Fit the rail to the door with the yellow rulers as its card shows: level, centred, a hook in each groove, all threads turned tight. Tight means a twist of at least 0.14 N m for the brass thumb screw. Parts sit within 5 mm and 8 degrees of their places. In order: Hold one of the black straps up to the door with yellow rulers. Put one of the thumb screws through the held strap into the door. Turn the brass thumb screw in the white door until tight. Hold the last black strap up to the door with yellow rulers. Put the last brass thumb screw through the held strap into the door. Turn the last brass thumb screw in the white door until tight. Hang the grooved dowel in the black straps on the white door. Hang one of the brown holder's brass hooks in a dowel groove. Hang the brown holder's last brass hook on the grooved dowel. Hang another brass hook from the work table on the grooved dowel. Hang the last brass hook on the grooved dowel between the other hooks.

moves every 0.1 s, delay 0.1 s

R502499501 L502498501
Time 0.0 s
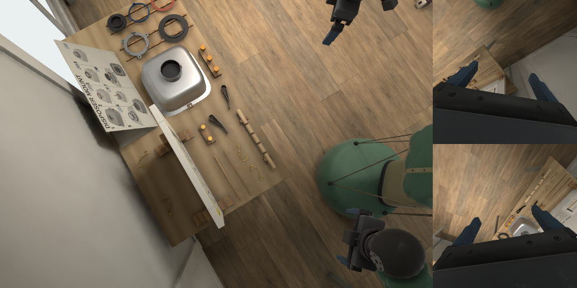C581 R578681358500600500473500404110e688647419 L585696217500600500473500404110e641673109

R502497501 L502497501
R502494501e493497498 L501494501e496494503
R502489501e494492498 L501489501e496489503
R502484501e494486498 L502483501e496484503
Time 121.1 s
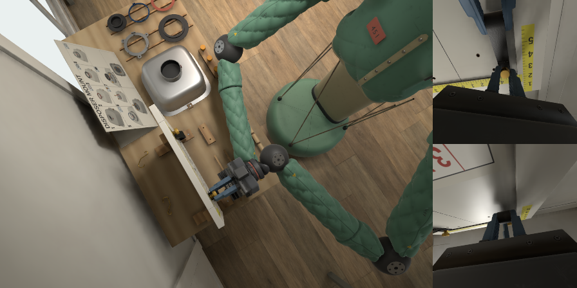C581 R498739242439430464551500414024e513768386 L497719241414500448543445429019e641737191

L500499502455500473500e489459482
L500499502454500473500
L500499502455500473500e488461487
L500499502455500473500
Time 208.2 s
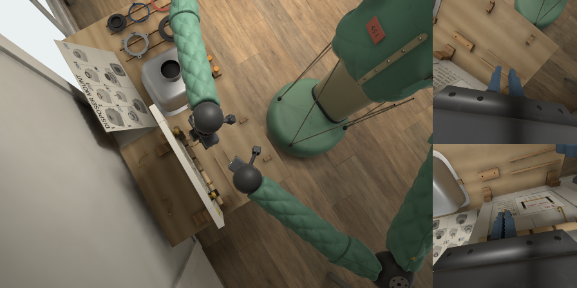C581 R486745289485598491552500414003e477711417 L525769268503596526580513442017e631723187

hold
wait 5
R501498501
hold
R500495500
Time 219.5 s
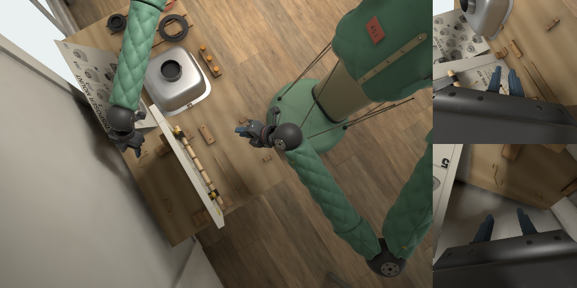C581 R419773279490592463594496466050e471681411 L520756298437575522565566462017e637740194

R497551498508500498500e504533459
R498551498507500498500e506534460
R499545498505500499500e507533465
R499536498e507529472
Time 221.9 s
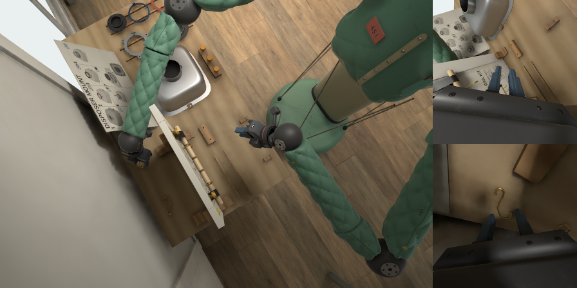C581 R417813275493596473594497467042e476704390 L520755297437575522565566462017e637739194

R500501500e504507484
R501499500e503506484
Re504508487
hold
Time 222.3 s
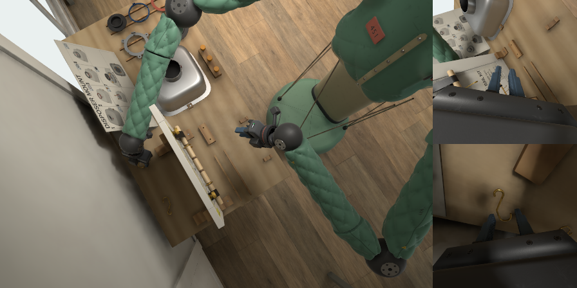C581 R417815274493596473594497466042e477704388 L520755297437575522565566462017e637740194

R501498501500500500460
R501498501500500500460
R501498501500500500460
R501498501500500500468
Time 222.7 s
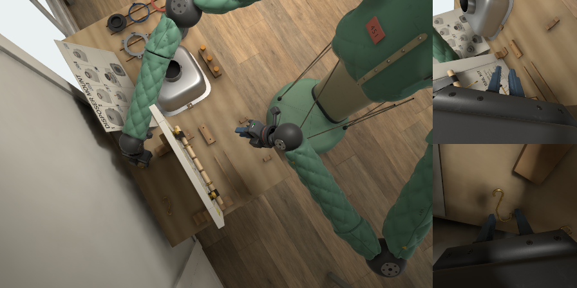C581 R417815274493596473594497467032e477704388 L520755297437575522565566462017e637739194

hold
hold
hold
hold
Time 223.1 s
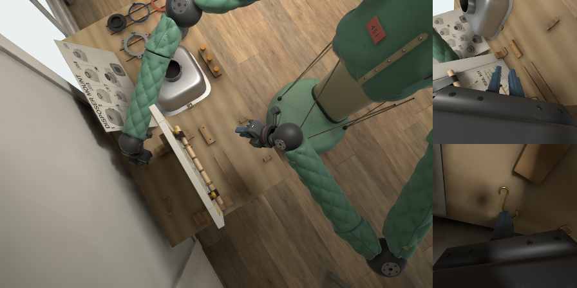C581 R417814274493596473594497466000e477704389 L520755297437575522565566462017e637739194

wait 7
R501501500500500500515
hold
hold
R501500501
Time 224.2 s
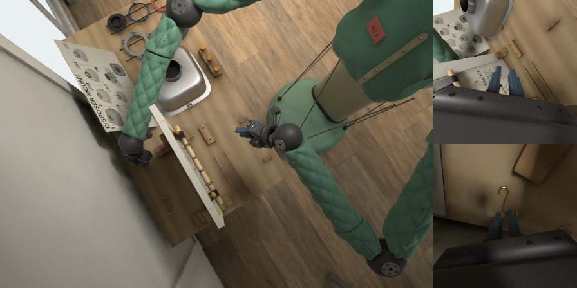C581 R417815274494596473594497466015e477705388 L520756297437575522565566462017e637739194

R500496501500500501500
R501494502
R502491503
R502487504
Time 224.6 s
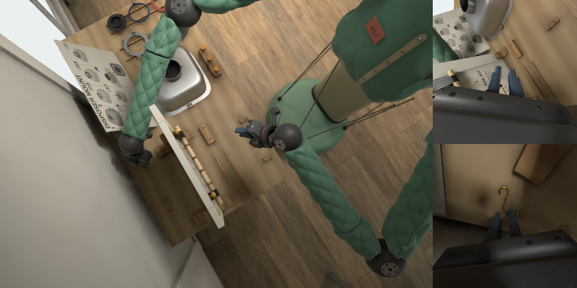C581 R417814274493596473594498466015e477703389 L520755297437575522565566462017e637739194

R502485504
R502484505
R501483506500499500535
R499480509500497500500
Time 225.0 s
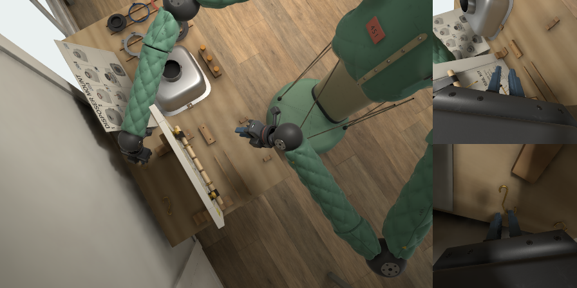C581 R417809276493596473594498467015e475701392 L520755297437575522565566462017e637739194

R500482510501494500500
R504489506502493501500
R506496502503495501500e502502488
R504499500e503503487
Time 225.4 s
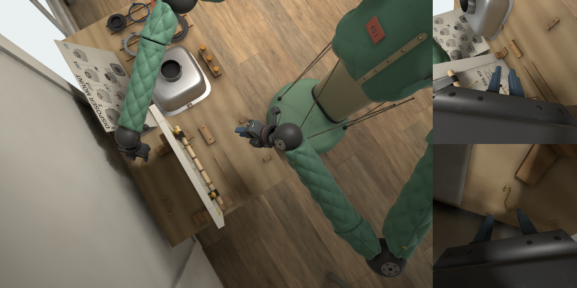C581 R418804279494597475597499475050e474697396 L520755297437575522565566462017e637740194

hold
hold
hold
hold
hold
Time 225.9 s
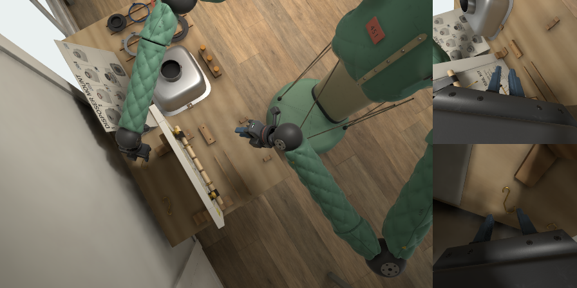C581 R418804279494597476597499475050e474696395 L520755297437575522565566462017e637740194

R501497500
hold
hold
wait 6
R501501500500499501465
